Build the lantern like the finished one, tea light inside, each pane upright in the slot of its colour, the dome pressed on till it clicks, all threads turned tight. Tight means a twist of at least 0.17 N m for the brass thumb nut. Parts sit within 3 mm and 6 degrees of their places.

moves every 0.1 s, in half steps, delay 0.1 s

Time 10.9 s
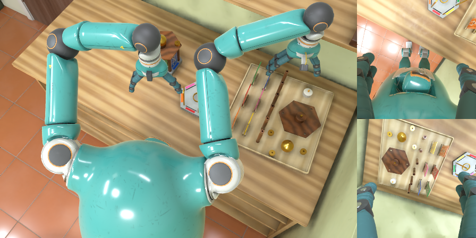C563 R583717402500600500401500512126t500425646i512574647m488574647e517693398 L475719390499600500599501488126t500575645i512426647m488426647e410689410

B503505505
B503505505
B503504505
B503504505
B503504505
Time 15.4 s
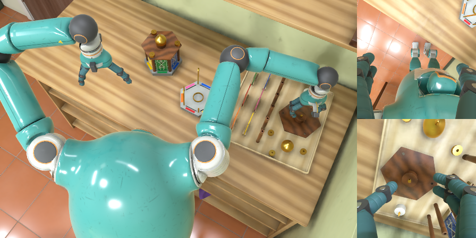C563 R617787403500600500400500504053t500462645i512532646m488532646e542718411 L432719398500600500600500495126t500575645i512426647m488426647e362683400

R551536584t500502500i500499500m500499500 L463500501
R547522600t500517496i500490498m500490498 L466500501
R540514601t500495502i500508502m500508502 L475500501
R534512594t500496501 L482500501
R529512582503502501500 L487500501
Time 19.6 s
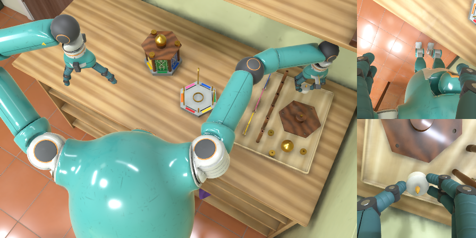C563 R619786430500600500400500504030t500476645i512523647m488524647e544721411 L423719399499600499600501495126t500575645i512426647m488426647e354686396

R412452461
R411464459
R427472466
R446474476
R444476475e443474501
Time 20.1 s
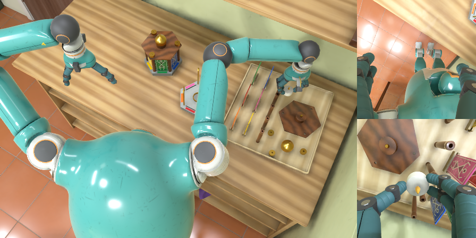C563 R596775420500600500400500504029t500476645i512523646m488524647e521712415 L423719398499600499600501495126t500575645i512426647m488426647e354686396

R430480467 Le500496496
R430484467
R444486475
R469494486
hold
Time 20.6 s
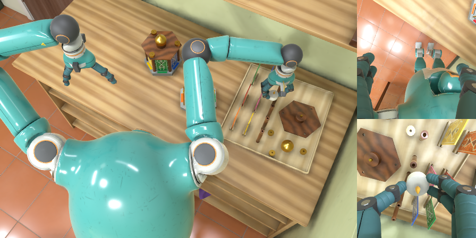C563 R581771413500600500400500504029t500476645i512523646m488524647e506708413 L423719398499600500600501495126t500575645i512426647m488426647e353686395

hold
hold
hold
B498500507
B493500519
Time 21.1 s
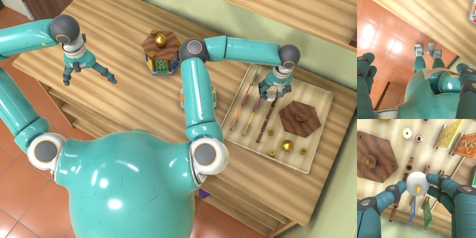C563 R581771413500600500400500504029t500476645i512523646m488524647e506708414 L423719398499600500600501495126t500575645i512426647m488426647e353686394

B487499533
B483499546
L500498496 B479498558
B476498566
R500500500 B473497571
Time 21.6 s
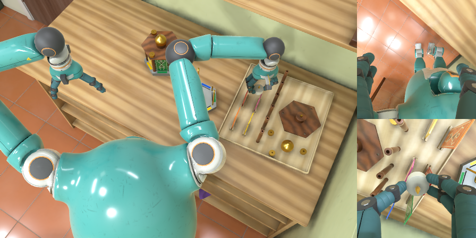C563 R562771425500600500401500485029t500476645i512523646m488524647e489708411 L410719381500600499599501514126t500575645i512426647m488426647e342686364

B473497573
B473497573
B476498567
B478498560
B482498551
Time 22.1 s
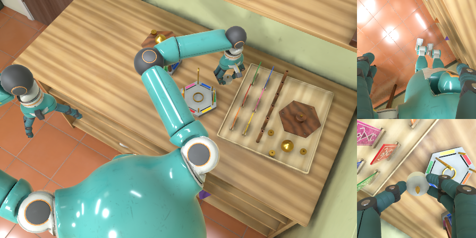C563 R536771434500600500407500462029t500476645i512523646m488524647e466708403 L399719355500600500593500537126t500575645i512426647m488426647e337686319

B486499539
B491500525
B496500511
hold
hold
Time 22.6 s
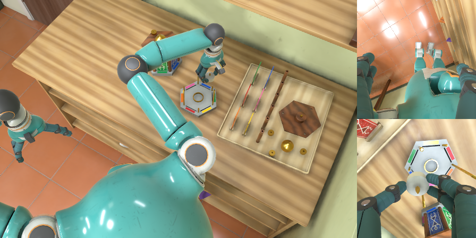C563 R524771436500600500412500453029t500476645i512523646m488524647e459708399 L396719344500600499588500547126t500575645i512426647m488426647e337686305

hold
hold
hold
hold
hold
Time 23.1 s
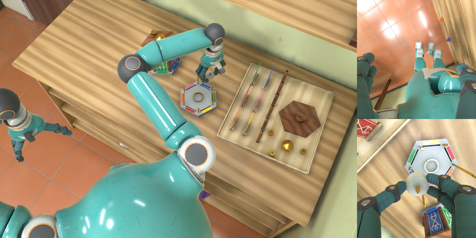C563 R524771436500600500412500453029t500476645i512523646m488524647e460708399 L396719344500600499588501547126t500575645i512426647m488426647e337686305

R496502498500506500500
R490506494500514500500
R474528487500532500500
R462552483500550500500
R457574478500562500500
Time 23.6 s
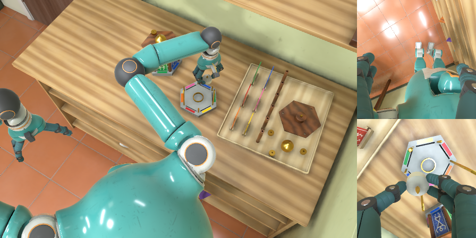C563 R519777434500600500403500474029t500476645i512523646m488524647e455712396 L396719344500600499588501547126t500575645i512426647m488426647e337686305

R460584479500564500500
R476576486500542500500
R490556494
R499532498500502500500
hold
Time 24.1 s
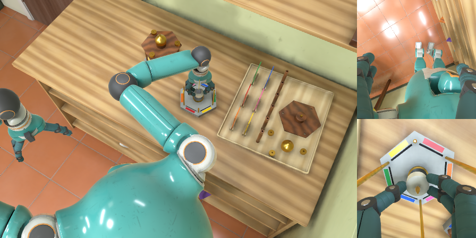C563 R514794431500600500400500505029t500476645i512523646m488524647e450723393 L396719344500600499588501547126t500575645i512426647m488426647e337686305

hold
hold
hold
R498512504
R495524507
R497524506
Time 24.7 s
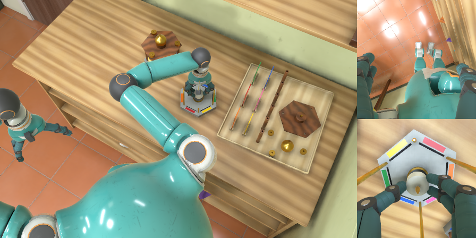C563 R513796432500600500400500505029t500476645i512523646m488524647e450725393 L396719344500600499588501547126t500575645i512426647m488426647e337686305

R499520503502500499500
R500516500
R501512497
R500508500e504496502
R500506500
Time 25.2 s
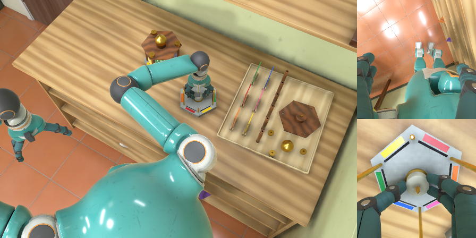C563 R513800432500600501400500505029t500476645i512523646m488524647e450727393 L396719344500600499588501547126t500575645i512426647m488426647e337685305

R500506500
R500508500
hold
hold
Rt500507498i500495498m500494498
Rt500502500i500498500m500498500
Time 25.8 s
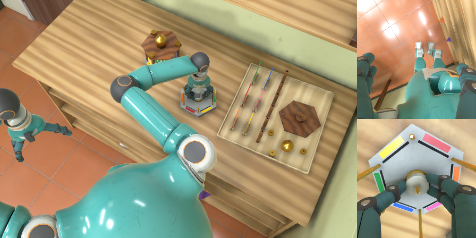C563 R513801432500600501400500505029t500476645i512523646m488523646e450727394 L396719344500600499588501547126t500575645i512426647m488426647e337685305

Rt500499500i500501500m500501500
Rt500498500i500502500m500502500
Rt500497499i500504500m500504500
Rt500497500i500505500m500504500
hold
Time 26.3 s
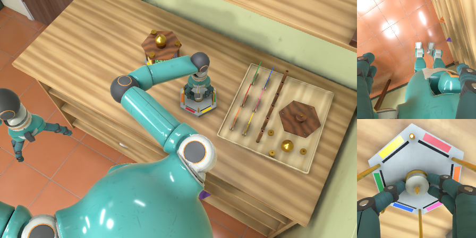C563 R513801432500600501400500505036t500472645i512526646m488527647e450727394 L396719344500600499588501547126t500575645i512426647m488426647e337685305

Rt500498500
R500496500
R500474500t500499500
R500446500
R502414499
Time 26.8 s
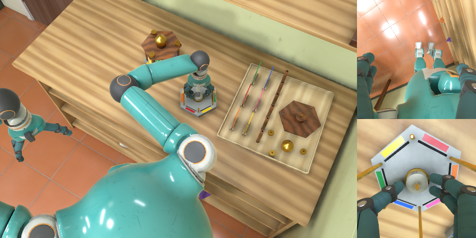C563 R513796432500600501400500505040t500471645i512528646m488528647e450724393 L396719344500600499588501547126t500575645i512426647m488426647e337685305

R507394496
R522394490
R536408482
R544434477
R549458474e528462516
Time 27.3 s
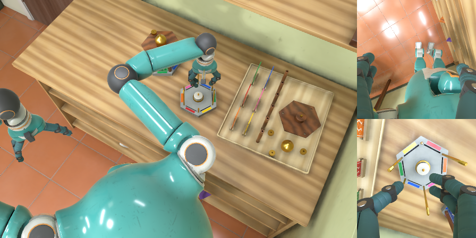C563 R520771428500600501400500505040t500470645i512528646m488528647e453709394 L396719344500600499588501547126t500575645i512426647m488426647e337685305

R568476463
R587486451
R596500446
R600510444
R603516442e591490545
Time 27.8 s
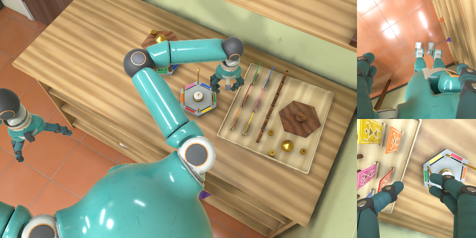C563 R546769414500600501400500505040t500470645i512528646m488528647e469704404 L396719344500600499588501547126t500575645i512426647m488426647e337686305

R605518441e598490540
R604518440
R603518442
R593518448499500498500
R577520458
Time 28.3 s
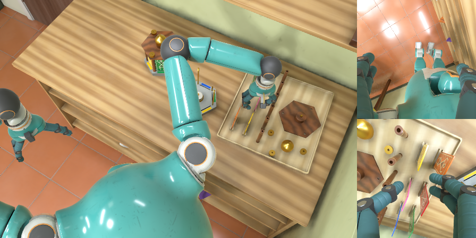C563 R570773400499600500400499505040t500470645i512528646m488528647e498703413 L396719344500600499588501547126t500575645i512426647m488426647e337685305

R557524467
R536522479
R519514489
hold
hold
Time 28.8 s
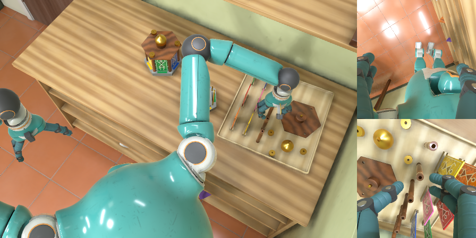C563 R580778395500600500400500505040t500470645i512528646m488528647e509705415 L396719344500600499588501547126t500575645i512426647m488426647e337685305

R498500501
R498502501t500504500i500496500m500496500
R497510499t500508500i500493500m500493500
R496518498t500503500i500498500m500497500
R496530498t500502500i500498500m500497500
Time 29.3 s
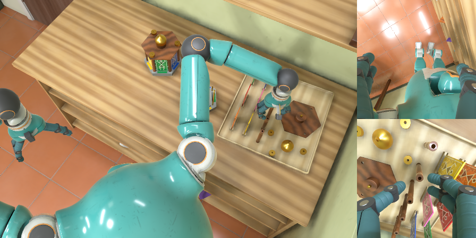C563 R579780395500600500400500505030t500476645i512524646m488524647e508705415 L396719344500600499588501547126t500575645i512426647m488426647e337685305

R497538499t500505500i500496500m500495500
R499532498t500505500
R499522498i500496500
R500512500i500499500
Rt500505498i500496499m500496499
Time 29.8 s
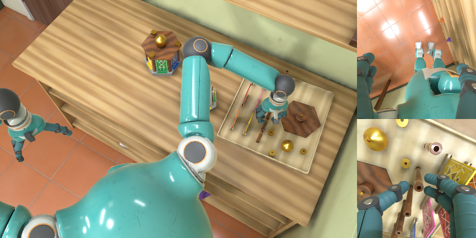C563 R579787395500600500400500505022t500480645i512520646m488519647e509708416 L396719344500600499588501547126t500575645i512426647m488426647e337685305

Rt500502500i500499500m500499500
Rt500505499i500497499m500496499
Rt500501501i500498501m500497501
Rt500503501i500497501m500496501
Rt500503501i500497501m500496501
Rt500504500i500495500m500494500
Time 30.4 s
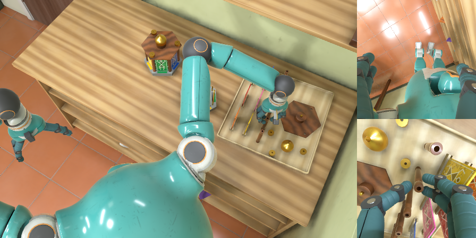C563 R579787395500600500400500505012t500485646i512516647m488514647e509708416 L396719344500600499588501547126t500575645i512426647m488426647e337685305

Rt500505500i500494500m500494500
Rt500505500i500494500m500494500
Rt500500501i500494500m500494500
Rt500503498i500498498m500497498
Rt500506496i500496497m500496497
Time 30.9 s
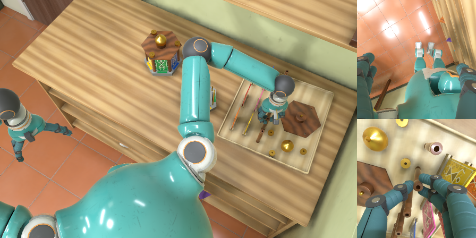C563 R579787395500600500400500505004t500488646i512511647m488508647e509708416 L396719344500600499588501547126t500575645i512426647m488426647e337685305

Ri500498498m500498498
R500496500t500507498i500495499m500496499
R500474500
R498448501i500493498
R488422507
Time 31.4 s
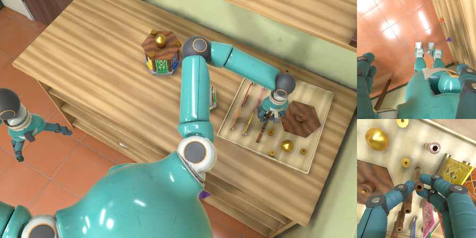C563 R578779395500600500400500505001t500490645i512512647m488506646e508706415 L396719344500600499588501547126t500575645i512426647m488426647e337685305

R474404515
R464398521
R457404525
R456428528m500500499
R453454530
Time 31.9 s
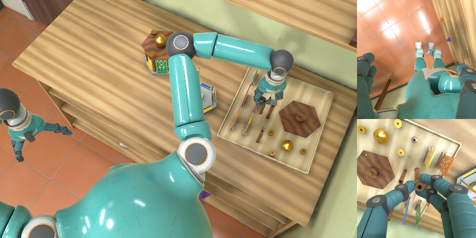C563 R569757400500600500400500505001t500491645i512512647m488505646e494697411 L396719344500600499588501547126t500575645i512426647m488426647e337685305

R435472540t500504498i500494498m500501500
R414480550
R400480558
R396480560e407510464
R396482560
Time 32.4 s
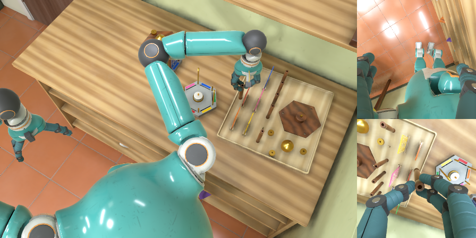C563 R543749415501600500400501505001t500491645i512512647m488506646e471699404 L396719344500600499588501547126t500575645i512426647m488426647e337686305

R400484558
R416492551
R428506544i500493497
R429530541499500503500t500505498
R424550544
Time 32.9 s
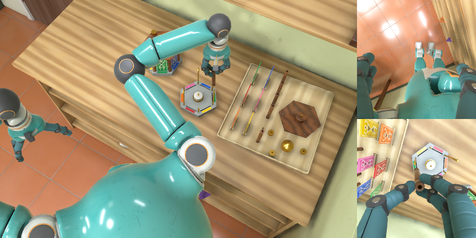C563 R521752428500600499400500505001t500491645i512512647m488506646e456706396 L396719344500600499588501547126t500575645i512426647m488426647e337686305

R417560548t500504499m500501501
R414564550t500503499i500494498e461544472
R420564546
R433558539
R458548524t500504498i500493497
